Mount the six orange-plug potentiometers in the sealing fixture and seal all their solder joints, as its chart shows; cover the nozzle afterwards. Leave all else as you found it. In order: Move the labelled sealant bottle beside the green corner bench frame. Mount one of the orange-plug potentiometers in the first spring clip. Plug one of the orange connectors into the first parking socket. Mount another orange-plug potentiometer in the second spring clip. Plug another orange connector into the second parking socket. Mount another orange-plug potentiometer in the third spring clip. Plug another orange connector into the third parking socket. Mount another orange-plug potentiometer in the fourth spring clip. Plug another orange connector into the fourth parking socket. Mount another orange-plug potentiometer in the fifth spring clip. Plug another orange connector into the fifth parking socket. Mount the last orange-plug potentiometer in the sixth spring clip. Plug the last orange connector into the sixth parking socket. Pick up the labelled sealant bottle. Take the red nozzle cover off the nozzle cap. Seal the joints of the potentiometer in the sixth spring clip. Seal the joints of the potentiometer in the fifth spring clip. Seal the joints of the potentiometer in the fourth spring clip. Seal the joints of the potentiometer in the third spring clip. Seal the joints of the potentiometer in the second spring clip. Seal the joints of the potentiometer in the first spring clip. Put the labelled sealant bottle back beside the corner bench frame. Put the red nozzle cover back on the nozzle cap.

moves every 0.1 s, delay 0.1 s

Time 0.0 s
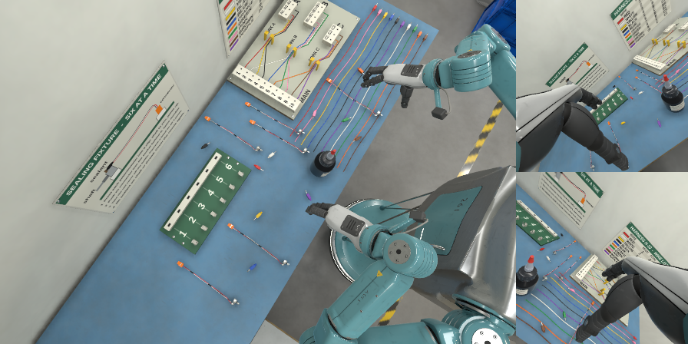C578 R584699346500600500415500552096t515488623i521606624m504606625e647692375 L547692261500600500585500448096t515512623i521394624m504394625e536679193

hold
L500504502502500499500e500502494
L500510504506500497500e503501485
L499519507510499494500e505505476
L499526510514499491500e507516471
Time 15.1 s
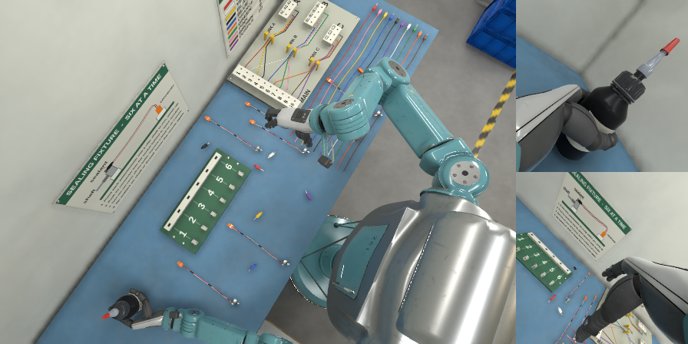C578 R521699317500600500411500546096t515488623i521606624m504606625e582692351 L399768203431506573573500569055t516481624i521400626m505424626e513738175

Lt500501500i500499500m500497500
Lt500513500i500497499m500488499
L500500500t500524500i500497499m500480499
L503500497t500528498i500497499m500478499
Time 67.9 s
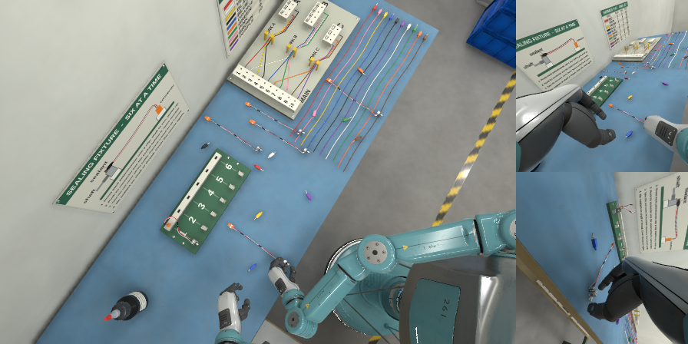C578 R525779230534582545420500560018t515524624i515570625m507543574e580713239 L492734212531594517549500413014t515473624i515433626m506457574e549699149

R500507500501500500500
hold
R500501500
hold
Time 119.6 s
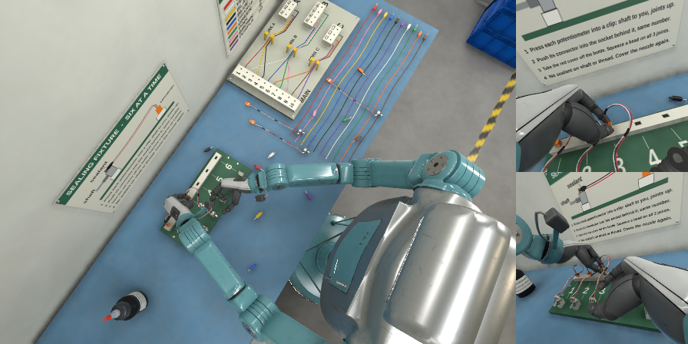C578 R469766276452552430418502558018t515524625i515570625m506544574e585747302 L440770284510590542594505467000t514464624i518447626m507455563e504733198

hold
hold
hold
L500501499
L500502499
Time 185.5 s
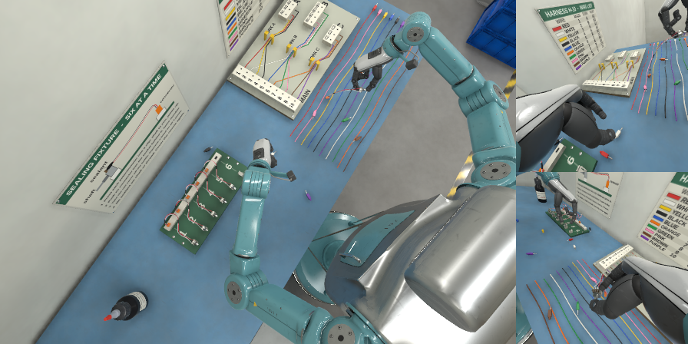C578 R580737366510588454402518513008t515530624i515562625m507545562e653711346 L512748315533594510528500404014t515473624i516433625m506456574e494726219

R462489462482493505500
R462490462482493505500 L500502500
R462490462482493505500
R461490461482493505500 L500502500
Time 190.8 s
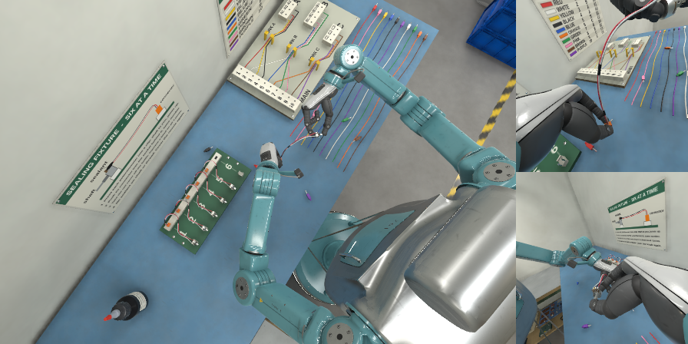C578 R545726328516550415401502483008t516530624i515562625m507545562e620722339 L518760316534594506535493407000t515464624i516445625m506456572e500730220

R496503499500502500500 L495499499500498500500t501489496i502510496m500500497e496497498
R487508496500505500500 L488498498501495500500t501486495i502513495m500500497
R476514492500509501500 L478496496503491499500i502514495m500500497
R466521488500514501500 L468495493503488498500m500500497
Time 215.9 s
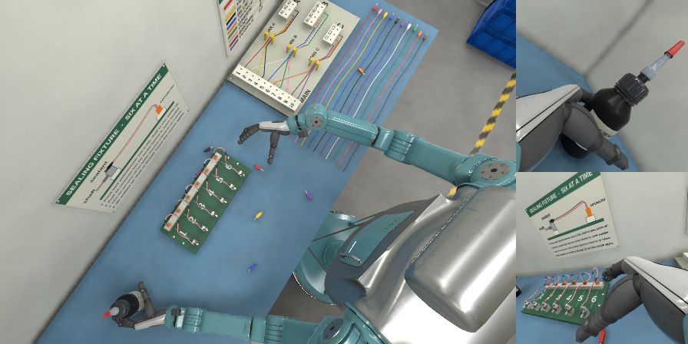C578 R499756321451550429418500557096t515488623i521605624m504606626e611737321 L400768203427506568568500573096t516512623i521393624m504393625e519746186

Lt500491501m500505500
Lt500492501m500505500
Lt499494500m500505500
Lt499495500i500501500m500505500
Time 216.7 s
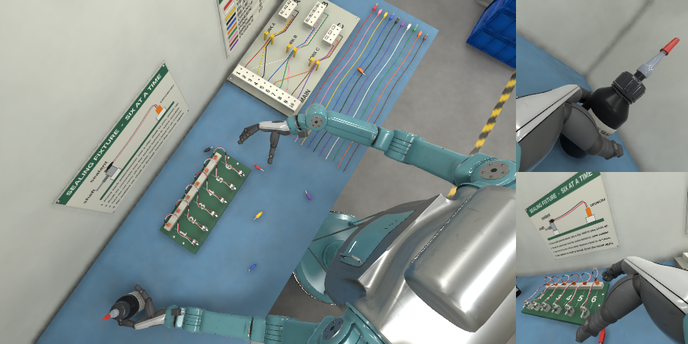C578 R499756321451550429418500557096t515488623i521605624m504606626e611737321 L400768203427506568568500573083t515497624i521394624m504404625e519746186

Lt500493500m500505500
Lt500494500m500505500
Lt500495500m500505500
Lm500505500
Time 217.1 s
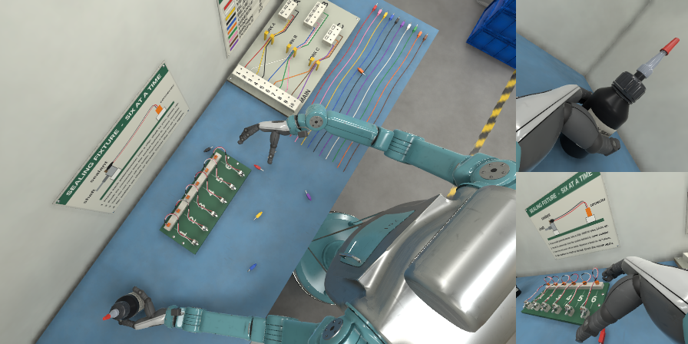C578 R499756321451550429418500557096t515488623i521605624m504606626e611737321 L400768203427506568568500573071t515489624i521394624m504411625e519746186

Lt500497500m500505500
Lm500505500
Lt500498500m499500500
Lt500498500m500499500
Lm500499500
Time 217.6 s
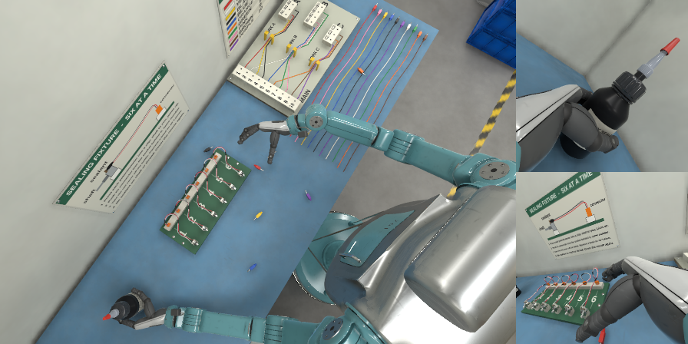C578 R499756321451550429418500557096t515488623i521605624m504606626e611737321 L400768203427506568568500573064t515483624i521394624m504415625e519746186

Lt500498500
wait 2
Lt500498500
Lt500499500i500508503m500502500
Lt501491498i500513503m500504499
Lt501484497i499517503m500507499
Lt501482496i499512501
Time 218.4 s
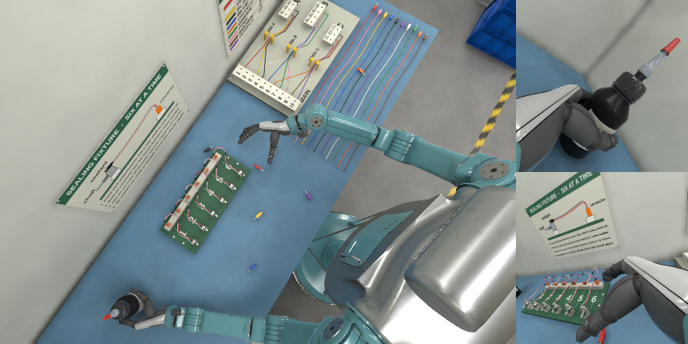C578 R499756321451550429418500557096t515488623i521605624m504606626e611737321 L400768202427506568568500573059t515482624i521400626m504416625e519746186

Lt501482496m500507499
L500500500i500504500m500507499
hold
Lm500507499
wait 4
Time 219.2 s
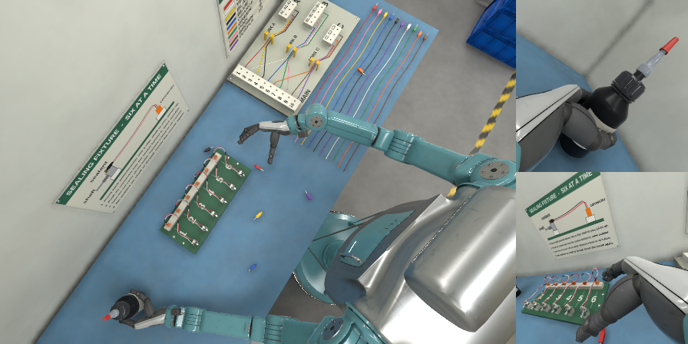C578 R499756321451550429418500557096t515488623i521605624m504606626e611737321 L400768203427506568568500573052t516479624i521408626m504417625e519746186

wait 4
R500496498501499500500t500505501i500491501m500495500 L500495499
R499492494503498499500t500510501i500485501m500489500 L501487499
R498484489506496499500t500513501i500486501m500489500 L504474501
R498477484509494499500t500513500i500488500m500489500 L510465503
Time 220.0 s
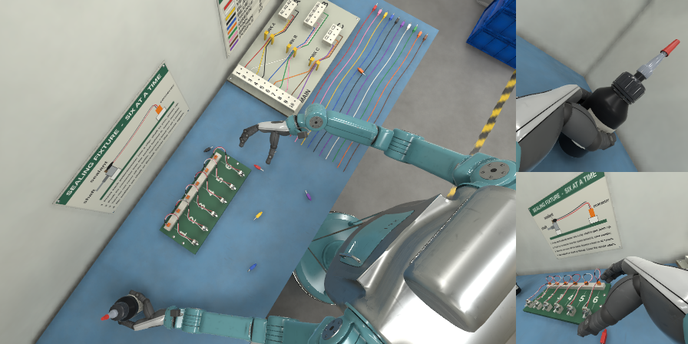C578 R498754320453552429416499555085t515496624i521593625m504598626e611736321 L400765202427507568568499573051t514478623i520407626m504418625e520746185

R497471480511492500500t500512500i500488500m500488500 L524463507500502500500
R496467477513491500500t500512500i500489500m500488500 L537469511500504500500
R496466475513491499500t500512500i500488500m500488500 L546480515500507501500
R496467475513491499500t500511500i500488500m500488500 L550489517500509501500
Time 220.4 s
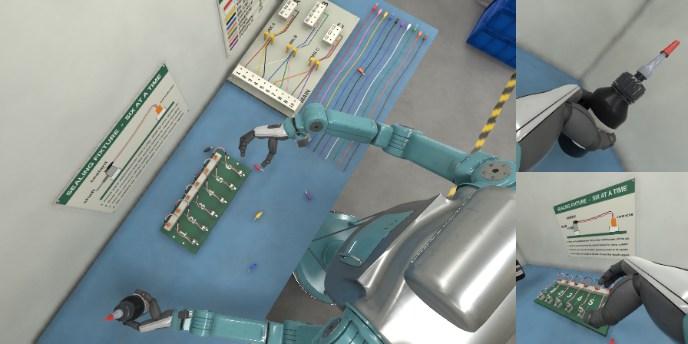C578 R497742311461564434411490544055t515511624i521579626m504583626e609733324 L411752206429507570571499571051t514478623i520407626m504418625e532749181

R496469475513491499500t500510500i500494500m500488500 L551496519500510501500
R496471474514491499500t500509500i500496500m500494500e482481508 L550498521500511501500
R496473475514491499500t500503500m500495500 L548498526500511500500
R496475475513491499500t500503500 L545498531500511500500
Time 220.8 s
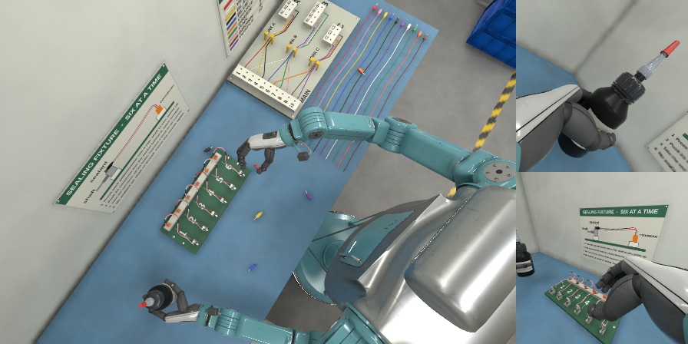C578 R496729300470578445405484528031t515523625i521569626m505571626e600724328 L435750216441507581581499559051t514478623i520407626m504418625e552748173

R496477475513491499500t500503499i500496499m500497499 L541499536500511501500
R496477475513491499500t500502500i500499500m500499500 L538499540501511501500
R496477474513491499500 L536499541500511500500t503486497
R496477474513491499500 L536498541500511500500
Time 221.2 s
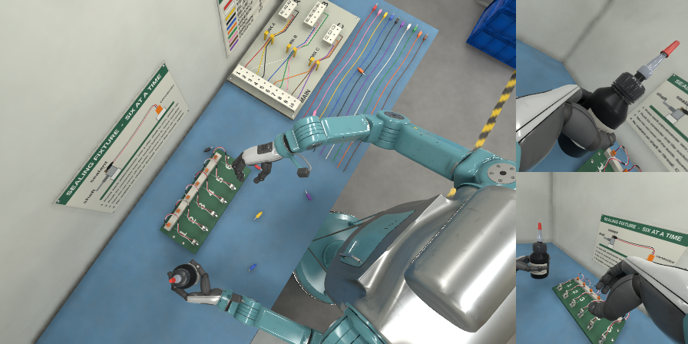C578 R495720290478588458403481512027t515525624i521567625m505568626e590716327 L452750233454506588589499546051t514478623i520407626m504418625e561747173

R496476474514491499500 L536499541500511500500
R497476474514491499500 L536499541500511500500
R497476475513491499500e479465499 L536498541500511500500
R497477474513491499500e481455503 L538499540500511500500
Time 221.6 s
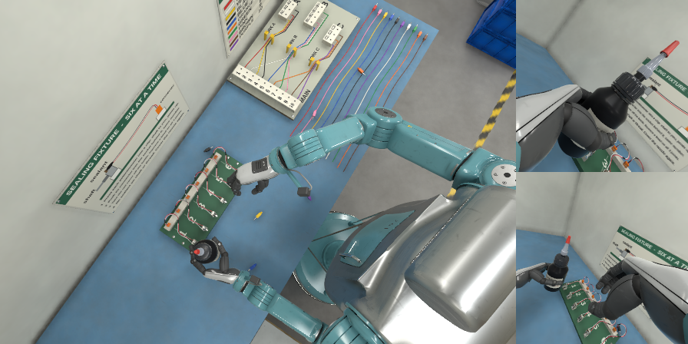C578 R493710279483595473402482495027t515525625i521568626m505568626e581704326 L467750251467506594594499533051t514478623i520407626m504418625e566747175

R496475474513491499500e482449501 L540499538500511500500
R496475475513491499500e483449496 L540499535500510500500
R497476477512492500500e486453492 L538498530500509500500
R498479480510493500500e489460490 L533498525500508500500
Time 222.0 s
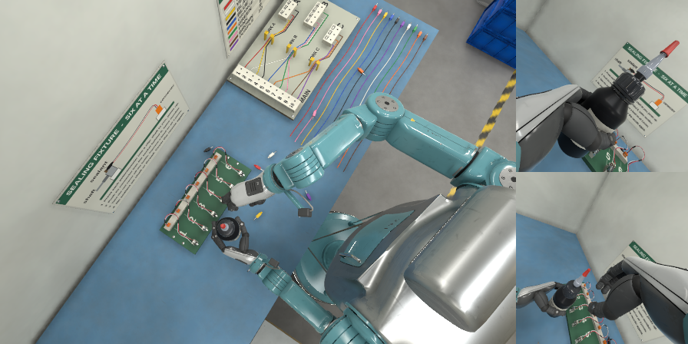C578 R492700270487599490403485480027t515525625i521568626m505568626e573683324 L483749266481506598598499520051t514478623i520407626m504418625e571746177

R499485485507495500500e493470492 L524499518500506501500
R499491491504497499500e496481494 L515500511500504500500
R499496497 L507500505
R500498499500499500500
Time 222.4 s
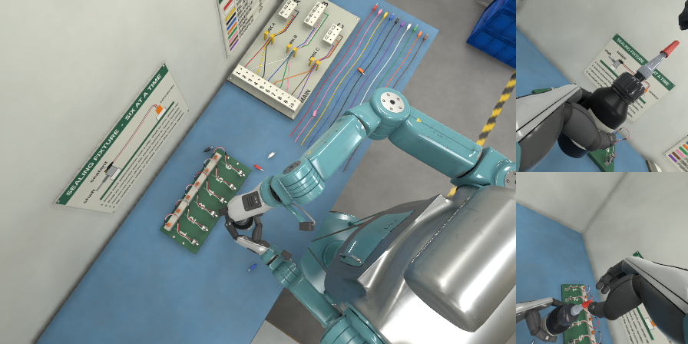C578 R492696266488599497404487474027t515525625i521568626m505568626e571674321 L491749271486506599599499514051t514478623i520407626m504418625e573746177

hold
R500500500 L500499500t504486498i501503501
hold
hold
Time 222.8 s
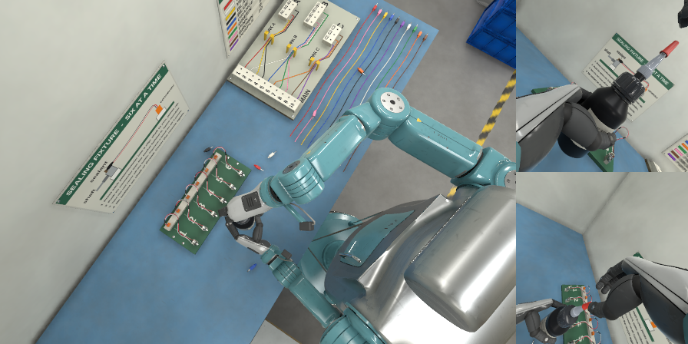C578 R492696265487599496405487473027t515525625i521568626m505568626e571674321 L491749271487506599599499513051t515478624i521406626m504418625e573746177

hold
R498515503498500499500e502500504
R495529505497500497500e505501507
R496531505e505500507
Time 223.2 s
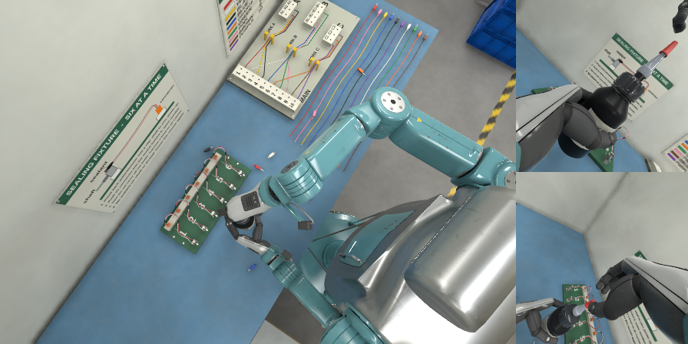C578 R491702266489599494404488474027t515525625i521568626m505568626e572674323 L491749271487506599599499513052t515478624i521406626m504418625e573746177

R499524502e504498505
R501514500e504499504
hold
R500501500499500500500
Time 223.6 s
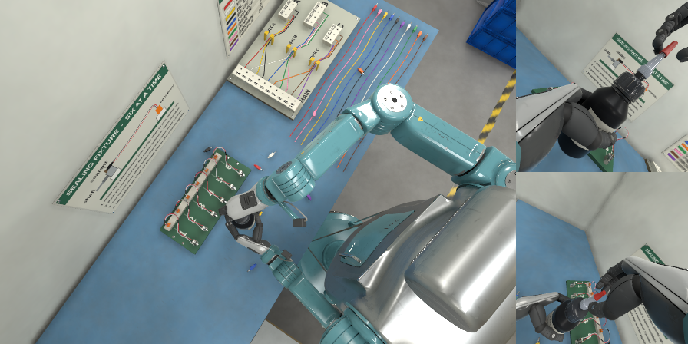C578 R491708267490599494404489474027t515525625i521568626m505568626e573674324 L491749271487506599599499513052t515478624i521406626m504418625e573745177

hold
hold
R500499500t500505500i500494500m500494500
Re500494500
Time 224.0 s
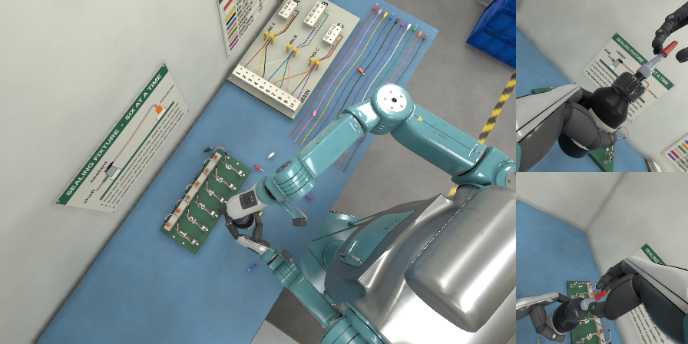C578 R490708267490599493404488474025t515526625i521566626m505567626e573674324 L491749271487506599599499513052t515478624i521406626m504418625e573745177

R500499500t500505500i500494500m500494500
Rt500505500i500494500m500494500
Rt500505500i500494500m500494500 Lt501486497i500505501m500506500
Rt500505500i500494500m500494500
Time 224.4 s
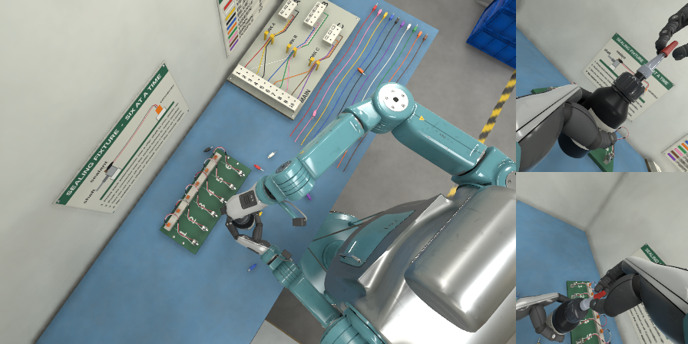C578 R490708267490599493404488474010t515533625i521558626m505559626e573673324 L491749271487506599599499513052t515478624i521406626m504418625e573745177

Rt500505500i500493500m500494500
Rt500501499i500496499m500498499
Rt500508497i500495497m500497497
Rt501515495i500493496m500496497 Lt504486498
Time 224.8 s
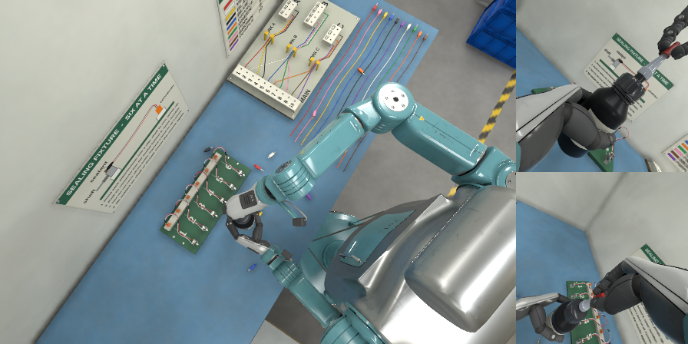C578 R490708267490599493404488474006t515534625i521554626m504556626e573673324 L491749271487506599599499513051t514478624i521406626m504418626e573745177

Rt501514496i500494497
Rt501512496
Rm500495498
Re500494500
Rt501510497
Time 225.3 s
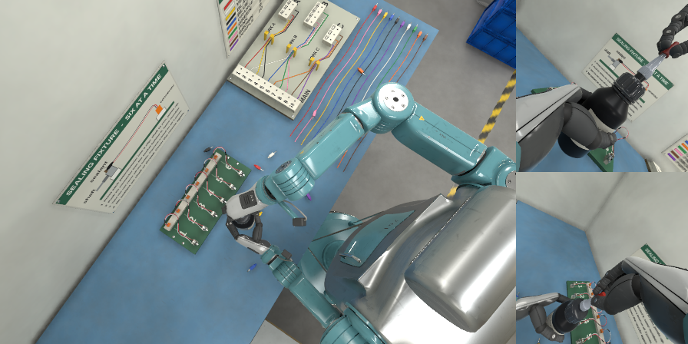C578 R490708267490599493404488474003t516537624i522553625m504557626e573672324 L491749271487506599599499513051t515478624i521406626m504418626e573746177

hold
hold
hold
Re502494501
R500498500
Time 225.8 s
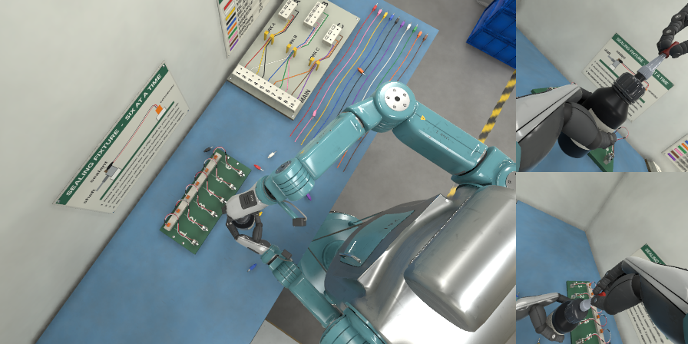C578 R490708267490599493404488474003t516537624i522553625m504557626e574670324 L491749271487506599599499513051t515478624i521406626m504418626e573746177

R501497500e501490500
R500497500e501491500
R500495500t500511496i499494498m501494497e500493499
R500495500t500513496i499493498m501493497e500495499
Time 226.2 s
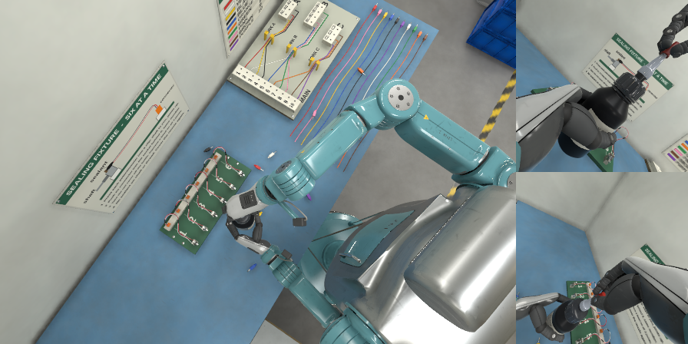C578 R490708267490599493404489474003t516537624i522553625m504557626e574668324 L491749271487506599599499513051t515478624i521406626m504418626e573746177

Rt500514495i499493497m501492496
Rt500510496i499496498m500492496
Rt499506497i500499499
Rt499506498i500499500
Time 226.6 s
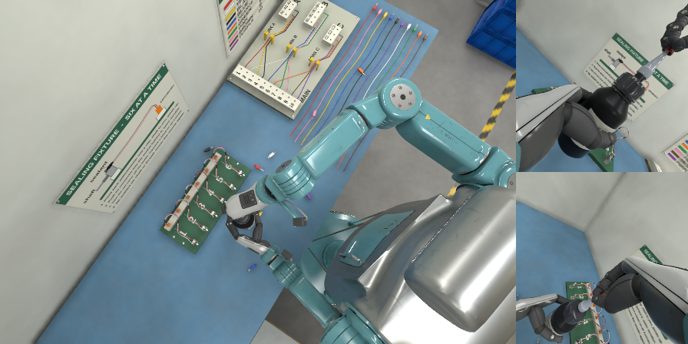C578 R490706267490599493404488474000t517540623i521550624m504557626e574666324 L491750271487506599599499513051t515478624i521406626m504418626e573746177

R501499500
R501497500t498505499i500499500m501495498
R500493500i499500500
R500487500t497505498i500501500m501494497
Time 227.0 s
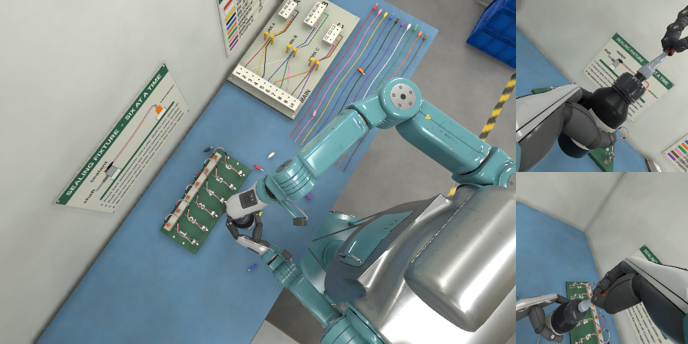C578 R490705267490599493404488474001t517538624i521551624m504557626e574666324 L491749271487506599599499513051t515478624i521406626m504418626e573746177

R500483499t497504498e502482497
R500485499e503479497
R500492500i500501500m500494497e501490498
Re500500500
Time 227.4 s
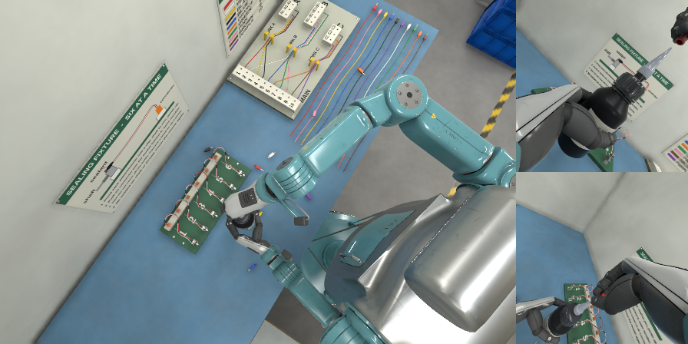C578 R490700267490599493404488474002t516537624i521552624m504557626e575660323 L491749271487506599599499513051t515478624i521406626m504418626e573746177

Rt498504499i500498500m500495498
hold
R501499501
R504497506 L500498500
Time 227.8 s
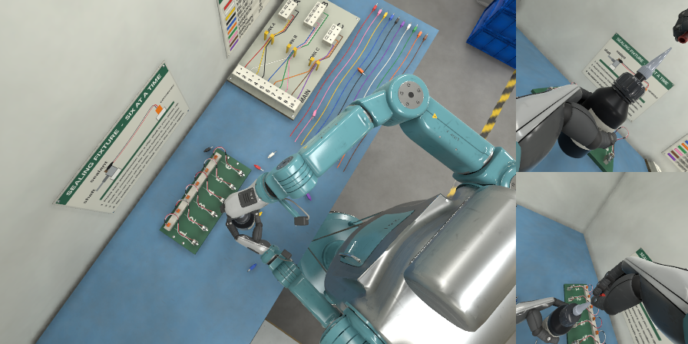C578 R490699267490599493404488474002t516537624i521551624m504557626e575660323 L491749271487506599599499513051t515478624i521406626m504418626e573746177

R509495514t498506498i500498499m500494497 L500496500499500501500
R516492526 L500493500498500502500
R519492537499501500500 L499491501496500503500
R514502538497502501500t498506498 L498491502491500507500
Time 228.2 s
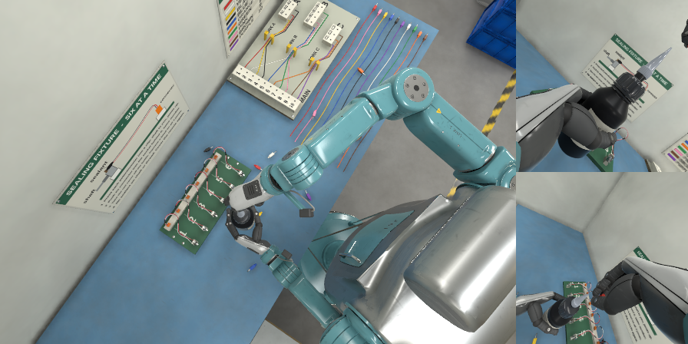C578 R495697275490599493404488474001t516537624i521549624m504556625e582660331 L491748271487507599599501513051t515478624i521406626m504418626e572746177

R506514534496503501500e519512521 L496491503487500511500e492502500
R499521529496503501500 L495493504485500512500e490503500
R496521526496503501500 L495493504485500512500e491503501
R495522526495503501500 L496494504484500513500e491503502
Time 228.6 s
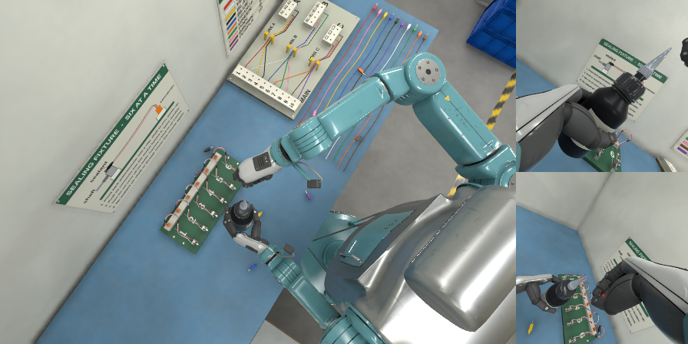C578 R497701287488599489404485478001t516537624i521549624m503556625e587664338 L489745272485521597598515512051t515478624i521406626m504418626e570747177

R495522525495503501500 L496493504484499513500e490503502
R496523525495503501500 L496494504485499513500e490503502
R496522525496503501500 L496494504485500513500e489504502
R496522525496503502500 L496495504484500513500e488504502
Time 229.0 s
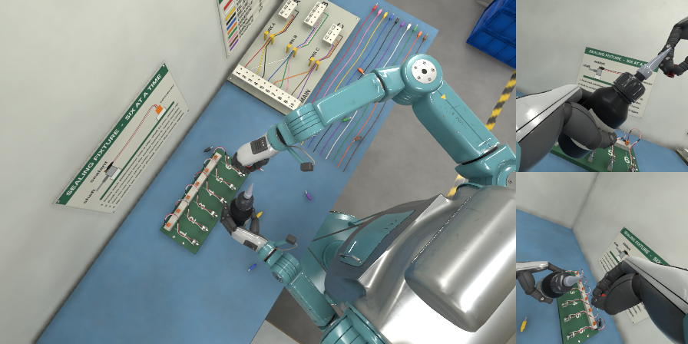C578 R494712299486597481403483484001t516537624i521549624m503556625e591675342 L487744274478541589593537506051t515478624i521406626m504419626e565748178

R495522524496503502500 L496495504484500513500e483503499
R495522525495503502500 L496494504485500513500e475502495
R495522525495503502500 L497494504485500512500e468502492
R496522525496503502500 L496495504485500512500e467501494
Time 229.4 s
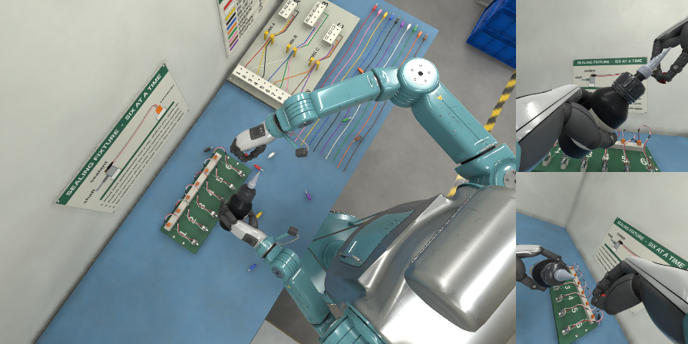C578 R492721309482595475403479489001t516537624i521549624m503556625e594683344 L485742275469555577584554496051t516478625i521406626m504419626e555749177

R496522524496503501500 L496495505484500513500t501485497i499504501m501504499e473501499
R496522523495503501500 L496495505484500513500e478501503
R496522521496503501500 L497495504485500513500e481501505
R496521517497503501500 L496494504485500512500
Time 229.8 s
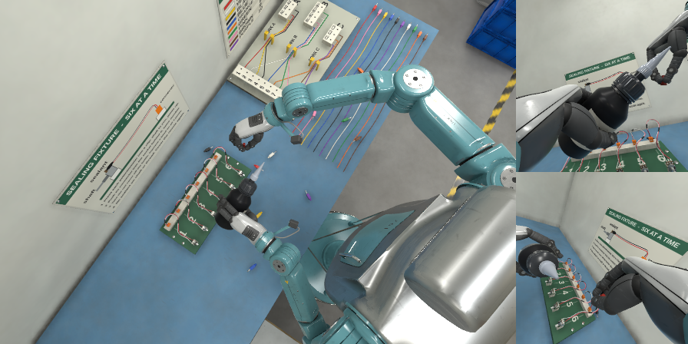C578 R490730319480593470403477495001t516537624i521549624m503556625e594691343 L483741277457564564573566482052t516478625i520405626m504419626e546750177

R496520513497503502500t497506498 L495493505484500512500
R497519508497502501500 L494493506484500513500
R498519504498502501500 L493493506485500513500
R498518501498502501500 L493493506485500512500
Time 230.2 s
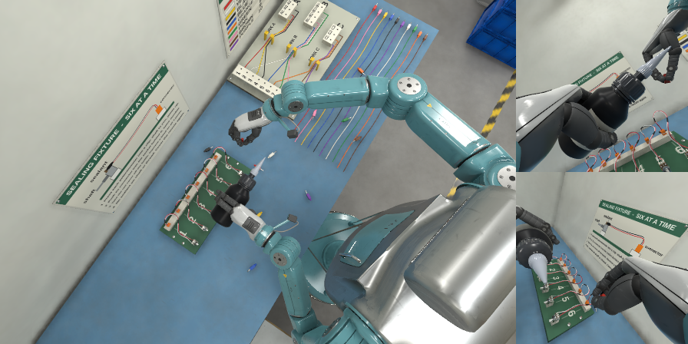C578 R488739323478591466403476499001t515537624i521549624m503557625e594697341 L480739279445568548561572467052t516479625i520405626m504419626e538750181

R498519501t497507498 L494493506485500512500
R497519501498501500500 L493492505485500513500
R497518501498501501500 L493492505485500513500
R497518500498501501500m501493497 L493493506485500512500e481496511
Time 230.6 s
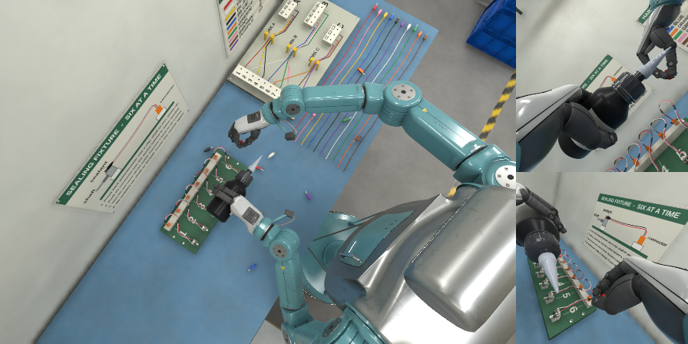C578 R487747324476590464403475502001t515537624i521549624m503557626e593702338 L476736280433566533547573451052t516479625i520405626m504419626e531750186

R498519500498502501500 L494493506485500512500t500486496i501505500e481496511
R498518501498502501500 L493493506485500512500e483496511
R498518501498501500500 L493494506485500512500e485496511
R497518501498501500500 L493493505485500513500e485495510
